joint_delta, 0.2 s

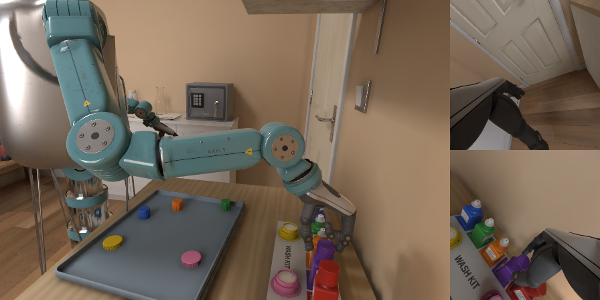R joints 10 45 15 79 37 -61 6, 452 -593 113, -1 0 -100, 91 -40 -1, 24, tips 15 20 124, 15 75 126, 6 43 73. L joints -25 52 -4 117 21 -44 35, 335 369 43, 0 0 -100, -100 0 0, 96, tips 15 12 123, 21 -106 124, 4 -106 125. Torso joints 381. Base. Camera 111 -915 419, 37 89 -28, 93 -38 2

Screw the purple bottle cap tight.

R540556465378757516140501t500500500i500500500m500500500 L501500499500500499500500 B500500500
